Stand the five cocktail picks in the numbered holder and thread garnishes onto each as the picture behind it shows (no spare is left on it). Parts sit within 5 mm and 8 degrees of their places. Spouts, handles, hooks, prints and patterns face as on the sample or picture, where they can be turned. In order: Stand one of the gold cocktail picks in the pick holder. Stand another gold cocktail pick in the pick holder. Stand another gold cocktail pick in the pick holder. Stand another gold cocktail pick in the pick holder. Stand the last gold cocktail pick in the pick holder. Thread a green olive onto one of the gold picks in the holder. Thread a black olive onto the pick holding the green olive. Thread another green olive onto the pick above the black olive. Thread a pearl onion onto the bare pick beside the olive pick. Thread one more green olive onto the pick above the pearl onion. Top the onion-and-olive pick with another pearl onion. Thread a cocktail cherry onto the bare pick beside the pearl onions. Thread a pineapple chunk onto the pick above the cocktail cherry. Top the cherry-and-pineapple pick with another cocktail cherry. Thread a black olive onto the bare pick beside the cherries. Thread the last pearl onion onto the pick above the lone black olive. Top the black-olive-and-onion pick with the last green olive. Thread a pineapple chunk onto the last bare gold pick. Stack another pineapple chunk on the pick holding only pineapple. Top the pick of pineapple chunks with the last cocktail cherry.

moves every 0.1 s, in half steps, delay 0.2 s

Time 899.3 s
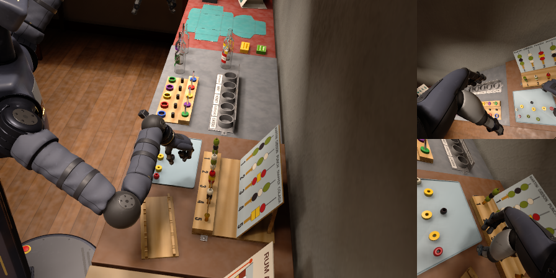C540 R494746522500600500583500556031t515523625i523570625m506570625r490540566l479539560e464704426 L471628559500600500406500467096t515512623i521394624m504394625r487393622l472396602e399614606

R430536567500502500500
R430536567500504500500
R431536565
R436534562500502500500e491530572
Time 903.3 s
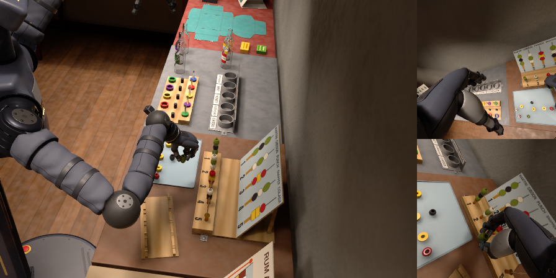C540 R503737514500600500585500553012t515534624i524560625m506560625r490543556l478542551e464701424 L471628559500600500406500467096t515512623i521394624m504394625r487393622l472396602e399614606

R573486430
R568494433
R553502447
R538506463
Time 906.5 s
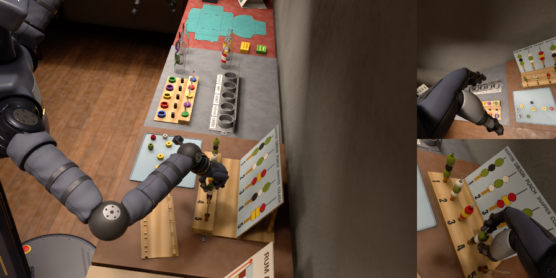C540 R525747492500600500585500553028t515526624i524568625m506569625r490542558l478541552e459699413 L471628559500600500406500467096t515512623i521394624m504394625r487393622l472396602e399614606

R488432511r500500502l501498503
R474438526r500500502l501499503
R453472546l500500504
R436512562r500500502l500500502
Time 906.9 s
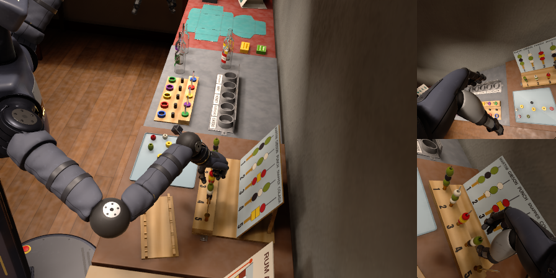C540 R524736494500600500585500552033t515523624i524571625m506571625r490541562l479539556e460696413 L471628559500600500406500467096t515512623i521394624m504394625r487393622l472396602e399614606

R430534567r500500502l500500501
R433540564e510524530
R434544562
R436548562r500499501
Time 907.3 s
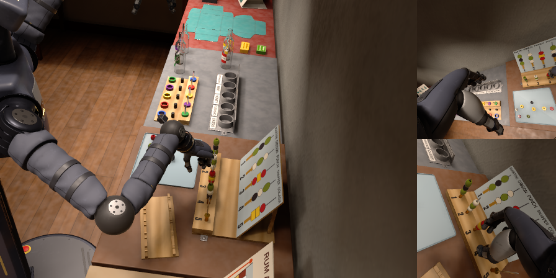C540 R512737505500600500585500553033t515523624i524571625m506571625r490541565l479539559e461698417 L471628559500600500406500467096t515512623i521394624m504394625r487393622l472396602e399614606

R436550562
R436550560
R436550560
R436548560
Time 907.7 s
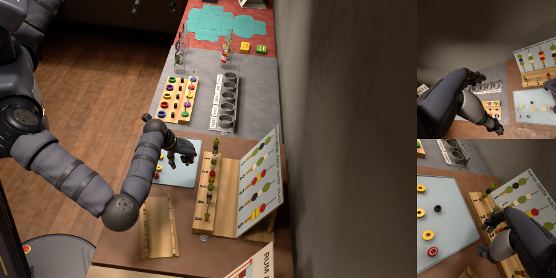C540 R499747518500600500585500553033t515523624i524571625m506571625r490540566l479539559e463706425 L471628559500600500406500467096t515512623i521394624m504394625r487393622l472396602e399614606

R439546557e499536554
R445542551
R457532539
R472522525
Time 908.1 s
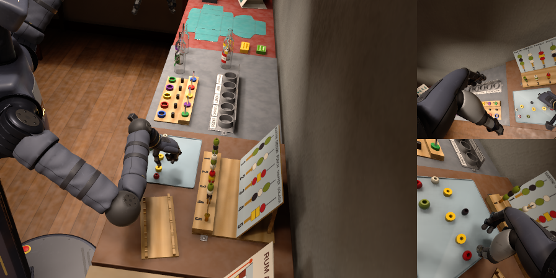C540 R484759532500600500585500553033t515523624i524571625m506571625r490540566l479539559e463715436 L471628559500600500406500467096t515512623i521394624m504394625r487393622l472396602e399614606

R488510511
hold
hold
R500514500
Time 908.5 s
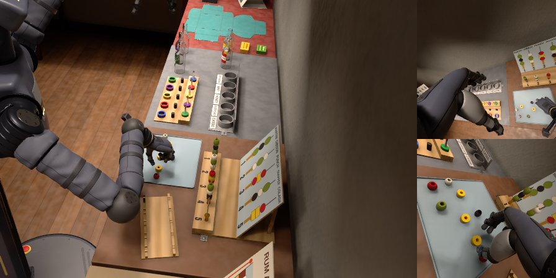C540 R479763536500600500585500552033t515523624i524571625m506571625r490540566l479539559e462719442 L471628559500600500406500467096t515512623i521394624m504394625r487393622l472396602e399614606

R500528500t500503500i500496500m500496500
R498534499t500504500i500495500m500495500
R498530499i500495500m500495500
R500526500t500503500i500495500m500495500
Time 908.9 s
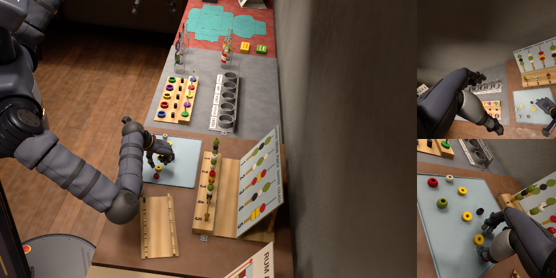C540 R479766536500600500585500553032t515523624i524571625m506570625r490540566l479539559e461720442 L471628559500600500406500467096t515512623i521394624m504394625r487393622l472396602e399614606

R500518500t500503500i500495500m500495500
R500508500t500503500i500495500m500495500
Rt500503500i500495500m500495500
Rt500501500i500499500m500499500
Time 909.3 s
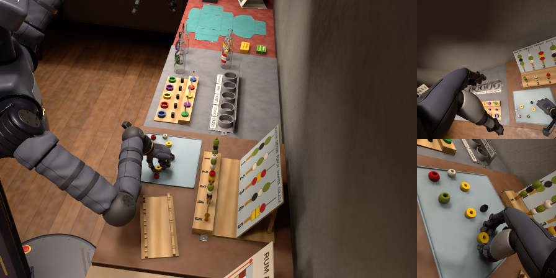C540 R479771536500600500585500553021t515527624i524563625m506563625r490540566l479539559e459722442 L471628559500600500406500467096t515512623i521394624m504394625r487393622l472396602e399614606

Rt501509498i499497499m500497498r500501498l500500499
Rt502517495i499494497m499494496r500500497l501500497
Rt502522493i498491496m499491495
R500496500r500500497l501501497
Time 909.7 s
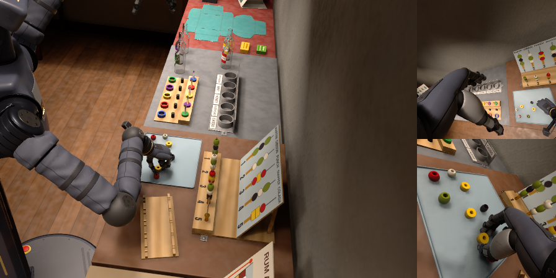C540 R479771536500600500585500553019t515527624i524562626m506562625r490540566l479539559e459722442 L471628559500600500406500467096t515512623i521394624m504394625r487393622l472396602e399614606

R500474500i498490497m500490497r500500497l501500497
R503450497r500500497e517476499
R514428481r500500497l500500498
R526420462m500490496r500500497l500500498
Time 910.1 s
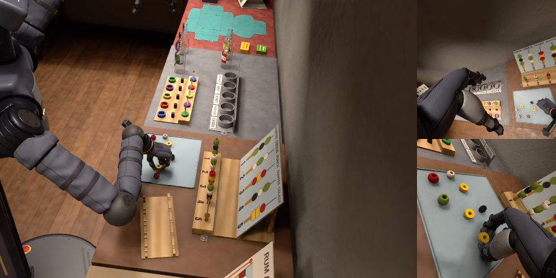C540 R479768536500600500585500553016t515530624i523561625m506561625r490540561l479539555e460722442 L471628559500600500406500467096t515512623i521394624m504394625r487393622l472396602e399614606

R540428441
R553442426r500501498l500501498
R558452417
R558456417e490448428
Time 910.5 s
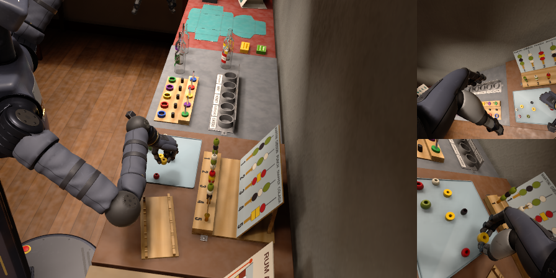C540 R485753527500600500585500553016t515530624i523561625m506561625r491540558l479539553e463713435 L471628560500600500406500467096t515512623i521394624m504394625r487393622l472396602e399614606

R557456419r499501499l500501499
R560454418
R560456418
R560458418r500501499l500501500
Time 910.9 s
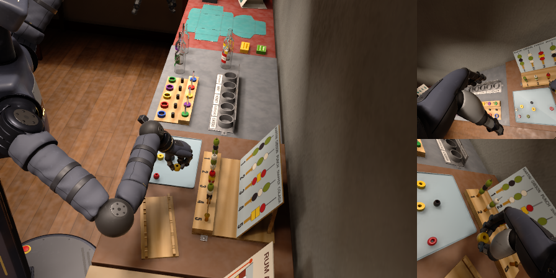C540 R496744511500600500585500553016t515530624i523561625m506561625r490541557l479540552e461703419 L471628559500600500406500467096t515512623i521394624m504394625r487393622l472396602e399614606

R561466416
R561474414
R561486414
R560496418
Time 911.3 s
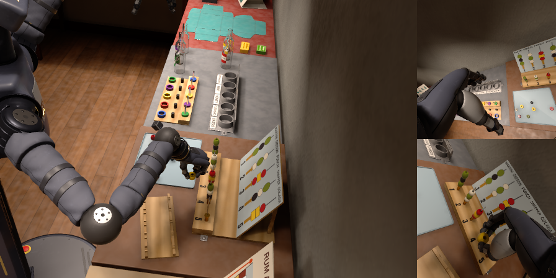C540 R511735491500600500585500553016t515530624i523561625m506561625r490542556l478542551e456695407 L471628559500600500406500467096t515512623i521394624m504394625r487393622l472396602e399614606

R549504433
R533506453e491484487
R516504475e494492492
Re497500497
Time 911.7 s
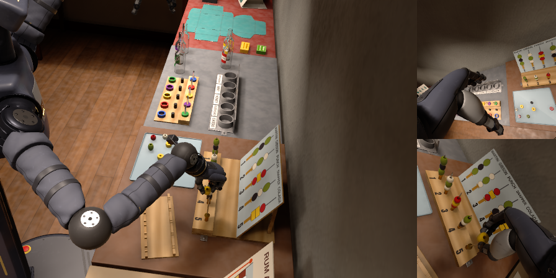C540 R521734477500600500585500553016t515530624i523561625m506561625r490542556l478542551e451691401 L471628559500600500406500467096t515512623i521394624m504394625r487393622l472396602e399614606

R499500502
hold
hold
hold
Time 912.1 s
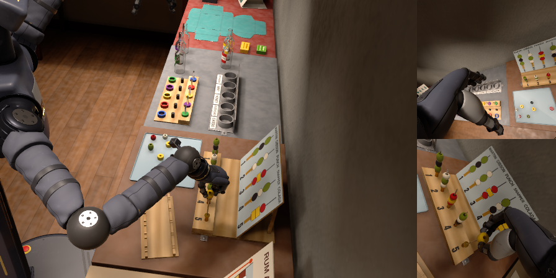C540 R524734474500600500585500553016t515530624i523561625m506561625r490542556l478542551e450690400 L471628559500600500406500467096t515512623i521394624m504394625r487393622l472396602e399614606

R498510499
R498520501
R498528501
R500530500
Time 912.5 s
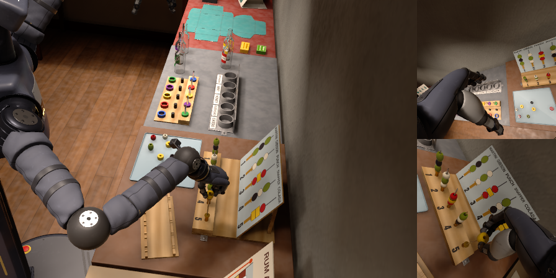C540 R523736474500600500585500553016t515530624i523561625m506561625r490542556l478542551e450690400 L471628559500600500406500467096t515512623i521394624m504394625r487393622l472396602e399614606

R500540500
R498554499
R498560499
R501560498
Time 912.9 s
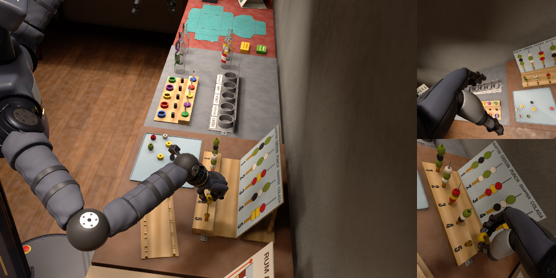C540 R523741474500600500585500553016t515530624i523561625m506561625r490542556l478542551e450692400 L471628559500600500406500467096t515512623i521394624m504394625r487393622l472396602e399614606

R501560498
R498556499
R498548499t501519494m499490495r500501499
R500534500
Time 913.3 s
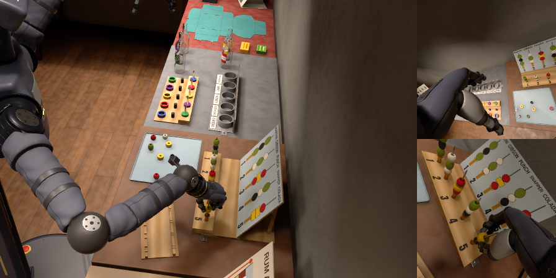C540 R523753474500600500585500553016t515530624i523561625m506561625r490542556l478542551e450696401 L471628559500600500406500467096t515512623i521394624m504394625r487393622l472396602e399614606

R501522498
hold
hold
R498506499t500510497i500495498m500495498
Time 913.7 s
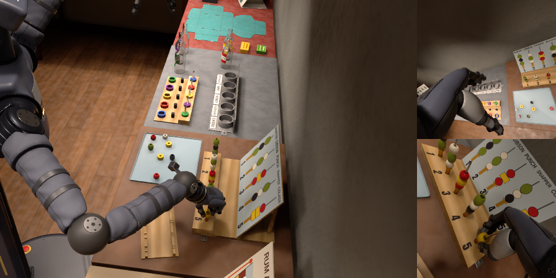C540 R524758474501600500585499553015t515530624i523561625m506560624r490543556l478542551e449698402 L471628559500600500406500467096t515512623i521394624m504394625r487393622l472396602e399614606

R500504500t500499500i500499500m500499500
Rt500498500i500502500m500501500
Rt500498500i499503500m500503500
Rt500498500i500504500m500504500
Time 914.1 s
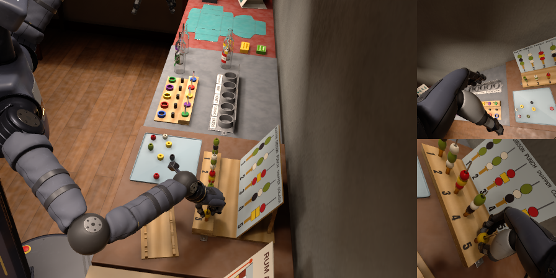C540 R524758474500600500585500553018t514528624i524561625m506561625r490543556l478542551e449698402 L471628559500600500406500467096t515512623i521394624m504394625r487393622l472396602e399614606

Rt500494500i500509500m500509500r500499502l500499501
Rt501493500i500509500m500509500r500497503l500500503
R500490500t501496500i500506500r500498506l500499503
R500470500r500499504l501498506e502482494
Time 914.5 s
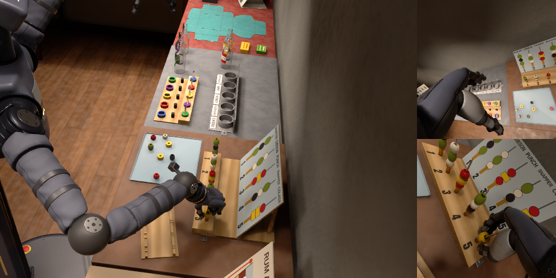C540 R523759474500600500585500553025t514525624i524566625m506566625r490543556l478542551e449698402 L471628559500600500406500467096t515512623i521394624m504394625r487393622l472396602e399614606

R500444500r500500503
R498422499m501500501r500500502
R496408505t500502500m501501500r500500505l500500503
R492406514t500507500i500498500m500498500r500500503l500500501
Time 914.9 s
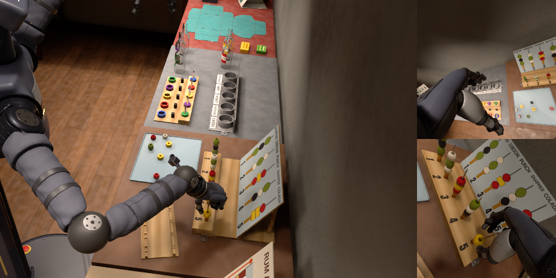C540 R523751474500600500585500553036t515521624i523572625m506572625r490540562l479539557e450695401 L471628559500600500406500467096t515512623i521394624m504394625r487393622l472396602e399614606

R482424532500496500500t500501500i500500501m500499500r500500503l500500501
R466466559500492500500t500507499i500497500m500495499r500500499l500500499
R453504580499490502500t500497500i500501500m500500501r500500501l500500501
R448524589499490502500
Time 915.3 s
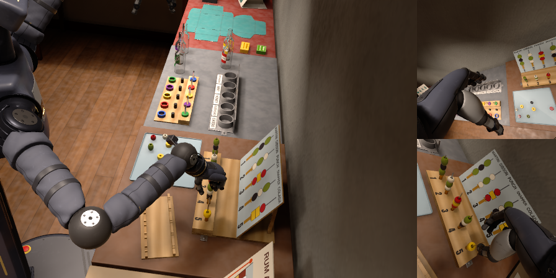C540 R521733479501600500584499554031t515525624i523571626m506571625r490540566l479539559e451691401 L471628559500600500406500467096t515512623i521394624m504394625r487393622l472396602e399614606

R448528589500490500500t500496501i500501500m500502501e527524542
R451530588500488500500e527524543
R452532586500488500500e526528547
R452536584500488500500
